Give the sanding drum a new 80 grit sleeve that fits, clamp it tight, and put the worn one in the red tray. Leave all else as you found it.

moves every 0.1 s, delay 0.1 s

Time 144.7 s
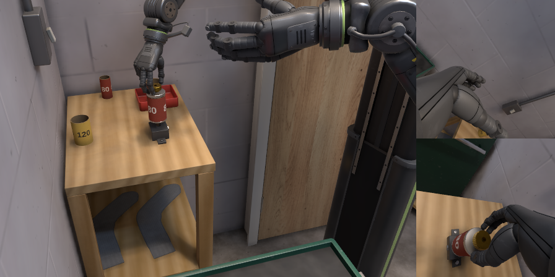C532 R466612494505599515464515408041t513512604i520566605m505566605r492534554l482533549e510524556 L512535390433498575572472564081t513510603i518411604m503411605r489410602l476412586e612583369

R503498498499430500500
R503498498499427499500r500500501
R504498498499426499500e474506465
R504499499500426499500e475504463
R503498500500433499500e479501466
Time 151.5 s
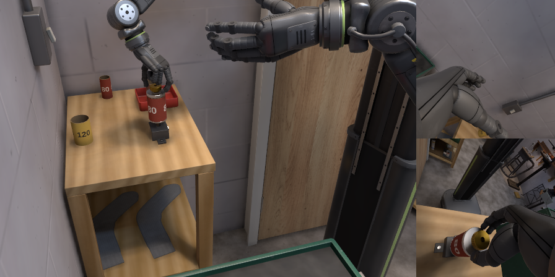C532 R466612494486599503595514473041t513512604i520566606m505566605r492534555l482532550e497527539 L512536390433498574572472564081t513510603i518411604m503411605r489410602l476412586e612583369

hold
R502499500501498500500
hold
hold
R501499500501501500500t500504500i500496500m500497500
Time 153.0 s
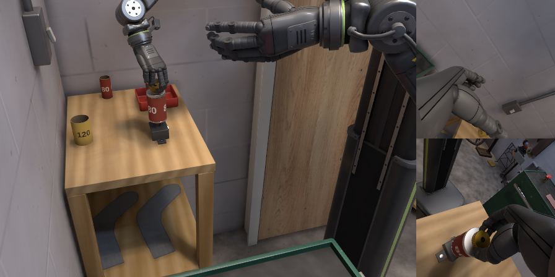C532 R465612494492599512559515420025t511520604i521558605m505558605r492534553l482532549e500526544 L512535390433498575572472564081t513510603i518411604m503411605r489410602l476412586e613583369

R501499500499563501500r500500498
R501499500499562501500r500500498l501500498
R500499500499561501500t504517495r500500498l500500498
R501499500499559501500
R501499500499557501500r499500498l500500498
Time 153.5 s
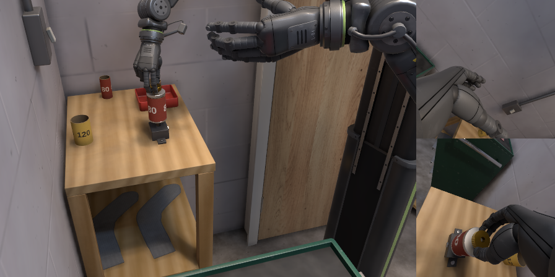C532 R465612494504599515472516405025t512520604i520558606m505558605r492534550l483533546e509524555 L512535390433498575572472564081t513510603i518411604m503411605r489410602l476412586e613583369

R501499500499556501500
R501499500499557501500
R501499501500560502500r500501499l500501499
R501499500500562502500
R501499500500563502500
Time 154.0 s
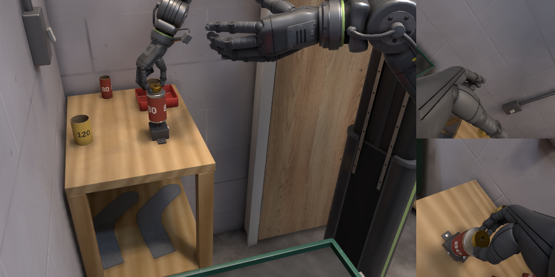C532 R465612494514599505406515468025t513520604i520558606m505558605r492534548l482533544e511525557 L512535390433498575572472564081t513510603i518411604m503411605r489410602l476412586e613583369

R501499500500563502500e479507478
R502499500500559501500r500501499l500501499
R502499500501552501500
R502499500501538501500e484504480
R502499500501522500500
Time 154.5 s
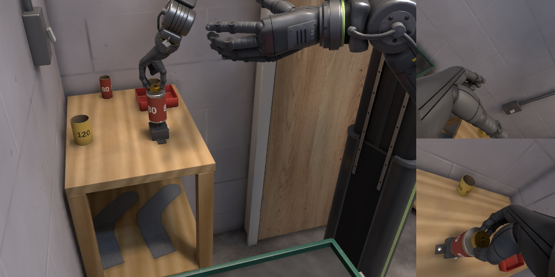C532 R465612494512599494410514542025t512520604i520558606m505557605r492535547l482534543e505527550 L512535390433498574572472564081t513510603i518411604m503411605r489410602l476412586e612583369

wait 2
R501499499t503515496i499491497m500494498r500501499l500501500
hold
Rt502512497i499493498m500495498
R501499499500498500500t501504500i500498500m500498500r500499500l500499500
R501499499500495500500t500499500i500501500m500501500
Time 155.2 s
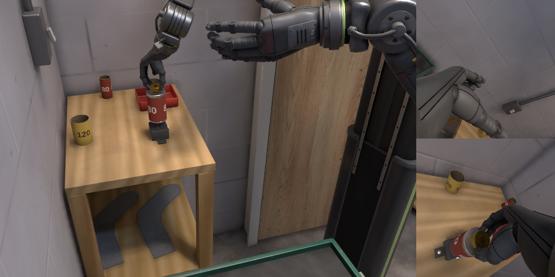C532 R466612495512599493417514554026t512519604i520558605m505558605r492536547l482535543e502527547 L512535390433498575572472564081t513510603i518411604m503411605r489410602l476412586e612583369

R501499499500485500500t500499500i500501500m500501500
R501499499500473500500t500499500i500502500m500502500
R501499499500456500500t500498500i500502500m500502500
R502499499500441500500t500495500i500507500m500506500r500500501l501500501
R502499499500431500500t500495500m500506500r500501504l501499503
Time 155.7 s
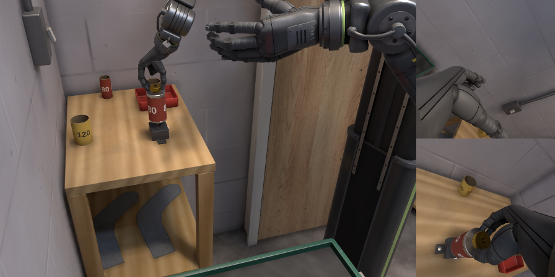C532 R465612494514599497405514528031t512517604i520560606m505560605r492535547l481534543e505527551 L512535390433498575572472564081t513510603i518411604m503411605r489410602l476412586e612583369

R502499499500428500500r500499504
R501498499499433501500l500499505
R501498499499439501500r500498503
R500498499499444501500
R500498499499445500500i500499500r500499502
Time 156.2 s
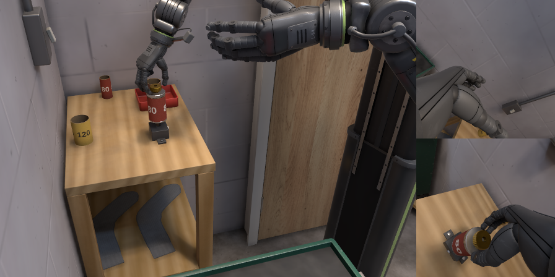C532 R466612494511599511425515435041t512512604i520567606m505566605r492534551l482533548e512524558 L512535390433498575572472564081t513510603i518411604m503411605r489410602l476412586e612583369

R501498499499445500500r500500502l500500501e488499490
R502498499499441500500
R502498498499435500500
R503499498499430499500r500501501
R503498498499427499500e474506468
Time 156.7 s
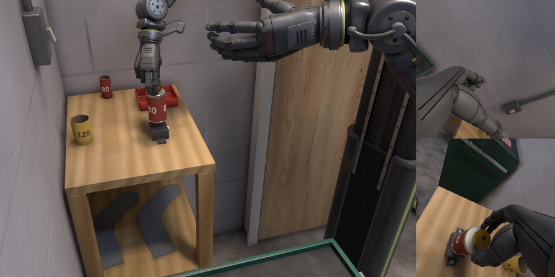C532 R465612495500599516499516401041t512512604i520566606m505566605r492533554l482533549e508524554 L512535390433498574572472564081t513510603i518411604m503411605r489410602l476412586e612583369

R503498499499426499500
R503498499500426499500
R504499500501433499500e479503466
R503499500501443500500
R502499501501461500500
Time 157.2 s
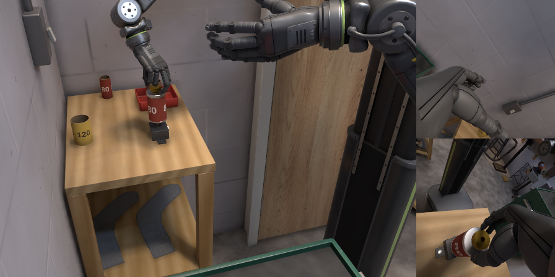C532 R466612494488599507587514452041t512512604i520566606m505566605r492534555l482533550e498527540 L511535390433498574572472564081t513510603i518411604m503411605r489410602l476412586e612583369

R502499501501479500500
R502499501501492500500
hold
hold
hold
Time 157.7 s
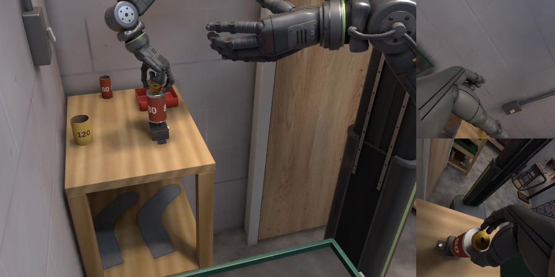C532 R466612494486599503598514485041t512512604i520566606m505566605r492534555l482533550e495527536 L512535390433498575572472564081t513510603i518411604m503411605r489410602l476412586e612583369

R501499500500501500500t500504500i500496500m500497500
R501499500499502500500t500505500i500494500m500495500
R501499500499505500500t500505500i500494500m500495500
R501499500500508500500t500505500i500494500m500495500
R501499499500519500500t500504500m500495500
R501499499500531500500t500504500i500499500
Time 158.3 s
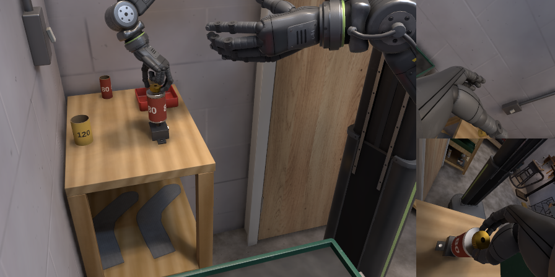C532 R466612494486599503597514480030t512517605i520559606m505561605r492534555l482533550e495527536 L512535390433498575572472564081t513510603i518411604m503411605r489410602l476412586e612583369

R501499499500546500500t501503499i499496499m500498499
R501499499500556500500t502510498i499493498m500496498r500500498l501500499e515495525
R500499499500563500500t503516495i498489497m500493497l501500498
R500499499499566501500t503517495r500500497
R500499500499567501500t502517495i498489497m500492497l501500498
